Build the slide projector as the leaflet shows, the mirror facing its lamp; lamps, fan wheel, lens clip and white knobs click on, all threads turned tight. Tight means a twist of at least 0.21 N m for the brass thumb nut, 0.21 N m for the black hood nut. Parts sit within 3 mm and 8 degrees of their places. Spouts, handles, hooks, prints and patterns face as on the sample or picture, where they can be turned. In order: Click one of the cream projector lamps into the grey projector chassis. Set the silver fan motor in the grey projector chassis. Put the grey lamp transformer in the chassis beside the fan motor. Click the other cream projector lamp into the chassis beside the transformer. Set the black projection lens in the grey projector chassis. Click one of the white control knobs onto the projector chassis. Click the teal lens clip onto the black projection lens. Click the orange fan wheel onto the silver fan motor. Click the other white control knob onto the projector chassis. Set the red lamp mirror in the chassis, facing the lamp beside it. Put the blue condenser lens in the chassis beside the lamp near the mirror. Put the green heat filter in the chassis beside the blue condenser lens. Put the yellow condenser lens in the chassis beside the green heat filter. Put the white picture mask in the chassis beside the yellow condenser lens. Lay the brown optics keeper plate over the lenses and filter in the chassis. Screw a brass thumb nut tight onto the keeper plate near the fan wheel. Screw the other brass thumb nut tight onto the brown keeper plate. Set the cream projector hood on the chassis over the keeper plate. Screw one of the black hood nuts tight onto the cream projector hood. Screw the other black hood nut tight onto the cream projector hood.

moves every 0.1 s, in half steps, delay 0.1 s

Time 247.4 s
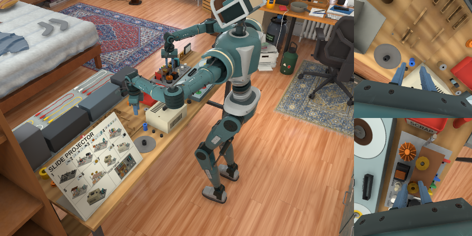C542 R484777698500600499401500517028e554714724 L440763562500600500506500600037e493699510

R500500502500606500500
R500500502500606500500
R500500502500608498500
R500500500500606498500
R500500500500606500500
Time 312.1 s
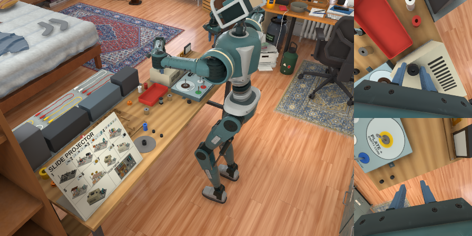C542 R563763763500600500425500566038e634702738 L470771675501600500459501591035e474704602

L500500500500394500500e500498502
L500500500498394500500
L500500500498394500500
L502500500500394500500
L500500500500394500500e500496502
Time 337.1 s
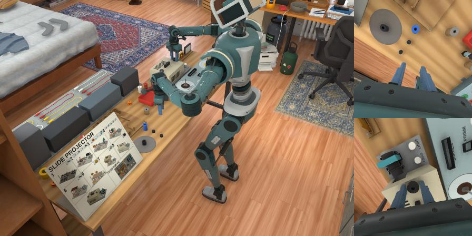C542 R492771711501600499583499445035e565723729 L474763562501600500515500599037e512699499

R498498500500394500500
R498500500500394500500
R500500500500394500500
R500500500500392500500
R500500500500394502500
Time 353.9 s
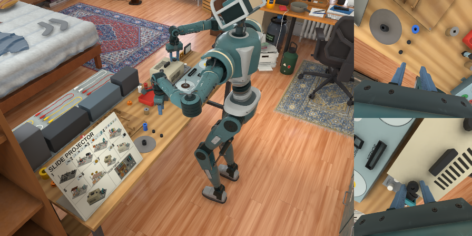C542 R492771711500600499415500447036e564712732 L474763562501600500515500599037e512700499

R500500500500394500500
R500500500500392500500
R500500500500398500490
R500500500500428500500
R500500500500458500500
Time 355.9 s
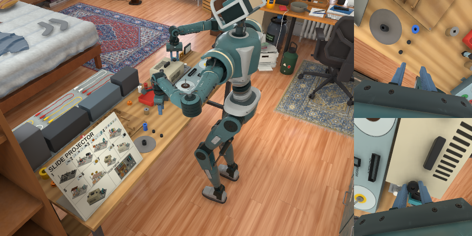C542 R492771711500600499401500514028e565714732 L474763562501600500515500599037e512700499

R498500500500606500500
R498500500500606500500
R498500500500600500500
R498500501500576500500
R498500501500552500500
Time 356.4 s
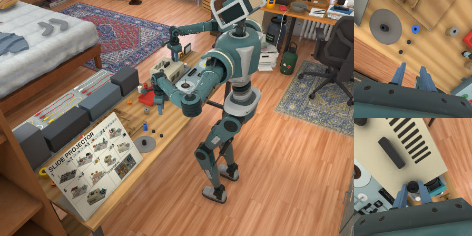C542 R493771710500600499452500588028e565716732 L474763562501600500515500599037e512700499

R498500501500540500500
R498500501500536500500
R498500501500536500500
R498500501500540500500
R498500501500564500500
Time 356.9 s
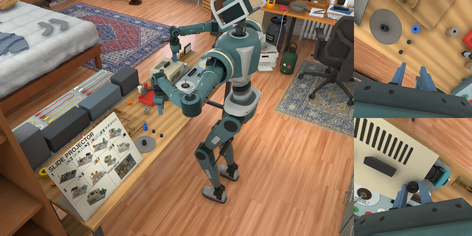C542 R493771710500600499487501599028e565717731 L474763562501600500515500599037e512700499

R498500501500590500500
R498500501500604500500
R498500501500606500500
R498500501500606500500
R498500501500608500500
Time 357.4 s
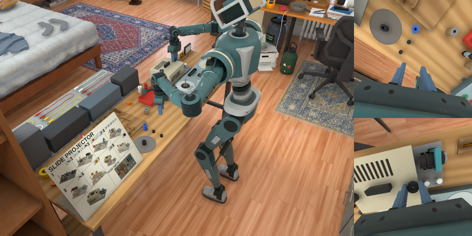C542 R492771710500600499566500575028e565719731 L474763562501600500515500599037e512700499

R499500504500606500500
R499500504500602498500
R499500504502578499500
R500500502502552500500
R500500502500538500500
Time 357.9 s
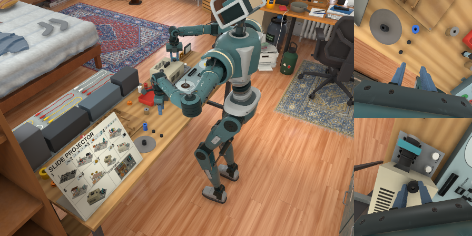C542 R492772710501600500600499502028e565722730 L474763562501600500515500599037e512700499

R500500502500536500500
R500500502500534500500
R500500502500540500500
R500500502500564500500
R500500502502584499500
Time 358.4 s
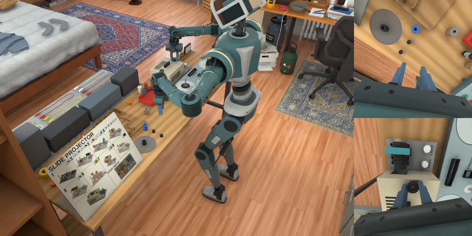C542 R492772710500600499594499465028e565723729 L474763562501600500515500599037e512700499

R500500502502570499500
R500500502500536500507
R500500502500476500500
R500500500500424500500
R500500500500400500500
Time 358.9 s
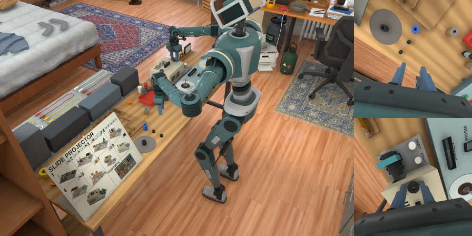C542 R492772711501600500583499444035e564723729 L474763562501600500515500599037e512700499

R502500500500394500500
R500500500500394500500
R500498500500394500500
R500500500498392500500
R500500500498394500500
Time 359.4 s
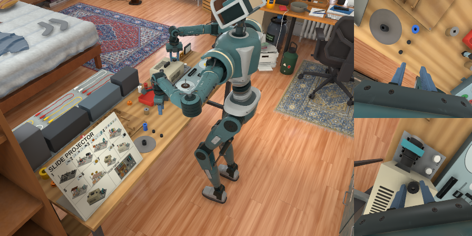C542 R492771711501600500593499537035e565720730 L474763562501600500515500599037e512700499

R500500500500394500500
R500500500500396502500
R500500500500394502500
R500500500500392500500
R500500500500396500500
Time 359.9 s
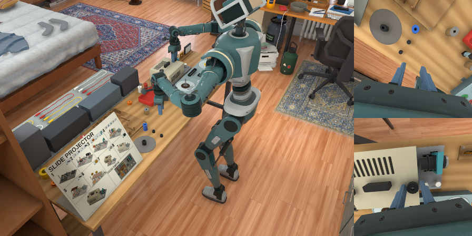C542 R492771711500600500520500598035e565717731 L474763562501600500515500599037e512700499

R500500500500396500500
R500500500500394500500
R500500500500394500500
R498500500500392500500
R500500500500394500500
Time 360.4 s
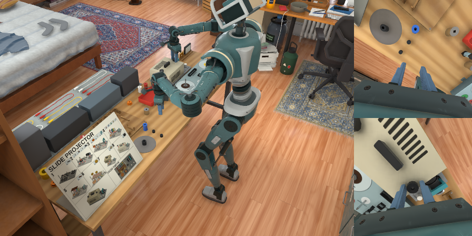C542 R492772711500600500431500572035e564715732 L474763562501600500515500599037e512700499

R500500500500394500500
R500498500498394500500
R500500500498394500500
R500500500500396500500
R500500500500394500500
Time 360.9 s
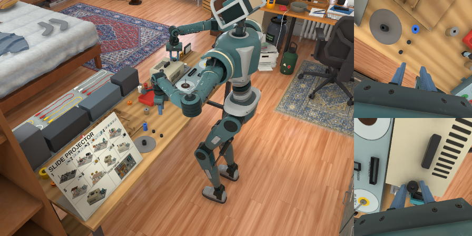C542 R492772711500600499401500483035e564713732 L474763562501600500515500599037e512700499

R500500500500394500500
R500500500500394500500
R500500500500394500500
R500500500500394500500
R500500500500400500490
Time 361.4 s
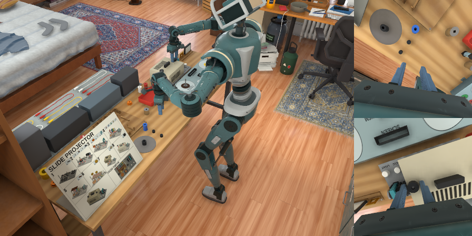C542 R492771711501600499450500413035e564712732 L474763562501600500515500599037e512700499

R500500500500426500500
R500500500500458500500
R500500502500482500500
hold
hold
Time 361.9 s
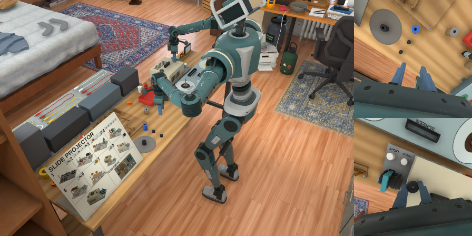C542 R492772710501600499506499400028e564711732 L474763562501600500515500599037e512700499

R500500502500500500500
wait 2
R500500502500544500500
R500500502500588500500
R500500500500606500500
R500500500500602500500
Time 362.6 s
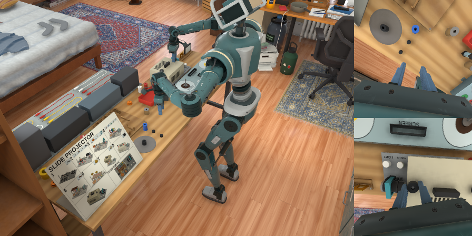C542 R492772710501600499457500410028e564712732 L474763562501600500515500599037e512700499

R500500500500576500500
R500500500500550500500
R500500500500538500500
R500500500500534500500
R500500500500534500500
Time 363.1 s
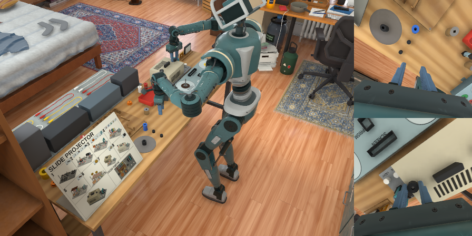C542 R492772711500600499418500443028e564713732 L474763562501600500515500599037e512700499

R500500500500540500500
R500500500500564500500
R500500500500590500500
R500500500500604500500
R500500500500600500500
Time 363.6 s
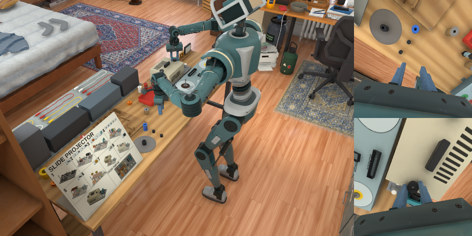C542 R492772711500600499400500505028e565714732 L474763562501600500515500599037e512700499

R498498500500576500500
R498498500500550500500
R498498500500538500500
R498498500500536500500
R498498500500534500500
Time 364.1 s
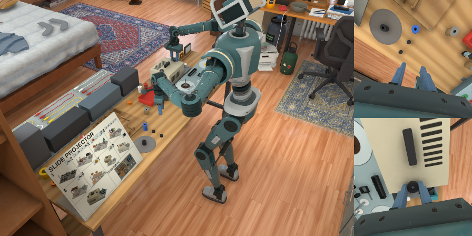C542 R492772711500600499415500553028e565715732 L474763562501600500515500599037e512700499

R498498500500540500500
R498498500500564500500e498496500
R498498500500584500500
R498498500500574500500
R498498500500552500500
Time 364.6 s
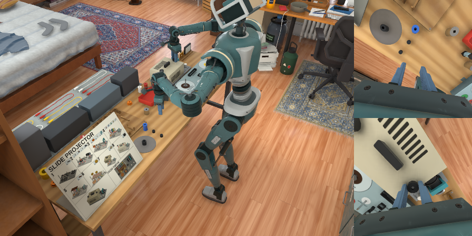C542 R493772710500600500457500590028e565715732 L474763562501600500515500599037e512700499

R498498500500538500500
R498498500500534500500
R498498501500536500500
R498498501500540500500
R498498501500564500500
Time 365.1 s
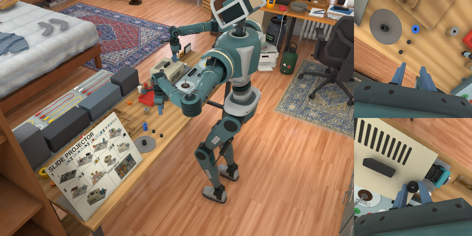C542 R493772710500600500487500599028e565716732 L474763562501600500515500599037e512700499

R498498501500590500500
R498498501500602500500
R498498501500606500500
R498498501502606500500
R498498501502606500500
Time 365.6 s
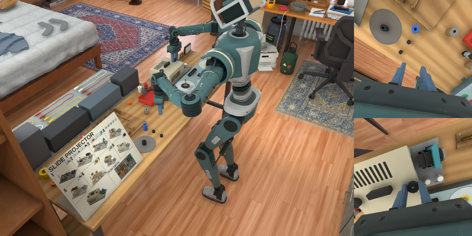C542 R492772710501600499573500568028e565718731 L474763562501600500515500599037e512700499

R498498501502606500500
R500498502500608500500
R500498498500606500500
R500500500500602500500
R500500500500462500500
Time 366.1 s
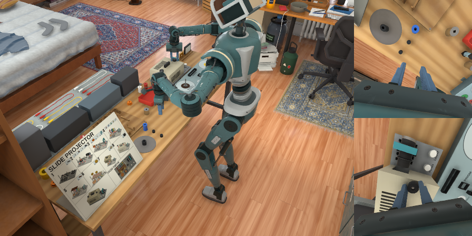C542 R492771711500600500598500480029e565721730 L474763562501600500515500599037e512700499

hold
hold
hold
hold
R500500500500500500490
R500500500500500500490
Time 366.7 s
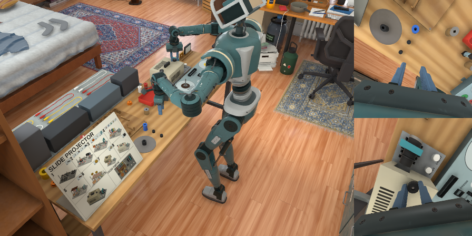C542 R492771711500600499599500515028e565720730 L474763562501600500515500599037e512700499

R500500500500500500490
hold
R500500500500508500500
R500500500500520500500
R500500500500526500500
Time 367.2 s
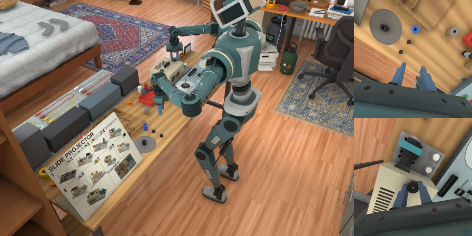C542 R492771711500600499600500509027e565720730 L474763562501600500515500599037e512700499

R500500500500524500500
R500500500500516500500
R500500500500508500500
hold
hold
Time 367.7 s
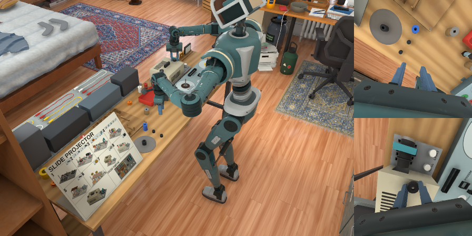C542 R492771711500600499600500496027e565721730 L474763562501600500515500599037e512700499

R500500500500514500500
R500500500500526500500
R500500500500528500500
R500500500500524500500
hold
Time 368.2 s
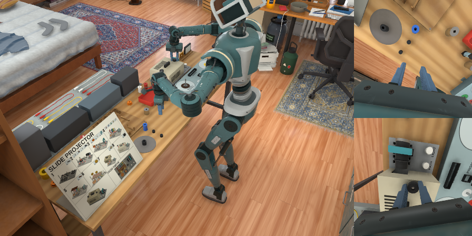C542 R492771711500600499598500479027e565721730 L474763562501600500515500599037e512700499

R500500500500506500500
hold
hold
R500500500500514500500
R500500500500524500500
R500500498500518500500
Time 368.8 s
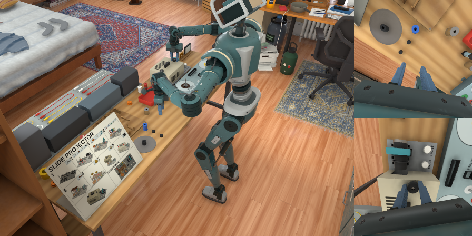C542 R492771711500600499596500471027e565722730 L474763562501600500515500599037e512700499

hold
hold
R500500500500510500500
R500500500500516500500
R500500500500514500500
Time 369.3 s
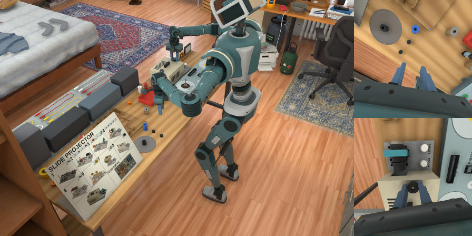C542 R492771710500600500593500463027e565722730 L474763562501600500515500599037e512700499

hold
hold
R500500500500502500510
hold
hold
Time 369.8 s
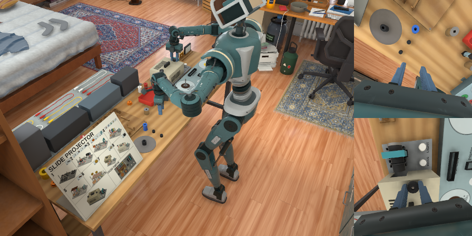C542 R492771710500600500592500460037e565722730 L474763562501600500515500599037e512700499

hold
R500498500
R500480500
R500458500
R500436500
R500424498
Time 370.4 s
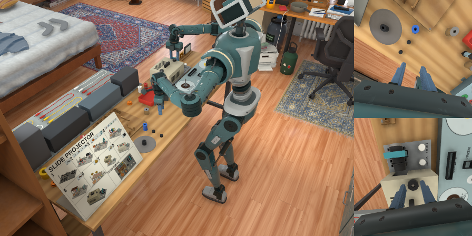C542 R492766711500600500591500459037e564719731 L474763562501600500515500599037e512700499

R500416500
R498418500e488444506
R500434500e496436509
R500454500e497452505
R500476500e498476501
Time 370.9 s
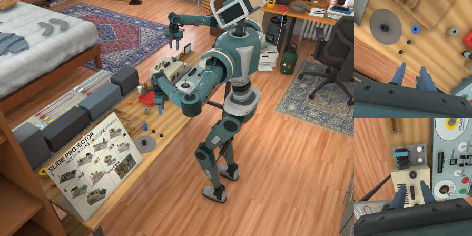C542 R492746710500600500591500459037e563706732 L474763562501600500515500599037e512700499

Re498492500
R500500500498500500500
hold
hold
hold
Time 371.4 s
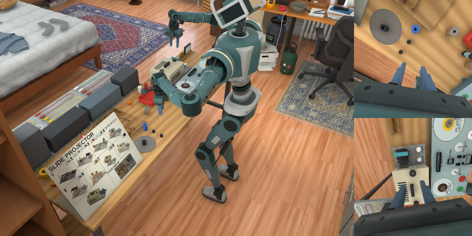C542 R492744710500600499591499459037e563705732 L474763562501600500515500599037e512700499

hold
hold
hold
hold
hold
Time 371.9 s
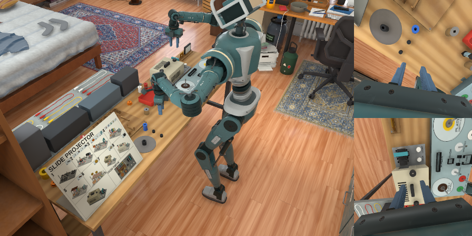C542 R492744710500600499591499459037e563705732 L474763562501600500515500599037e512700499

hold
hold
hold
hold
hold
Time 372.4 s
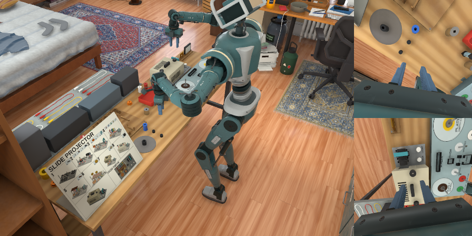C542 R492744710500600499591499459037e563705732 L474763562501600500515500599037e512700499

done
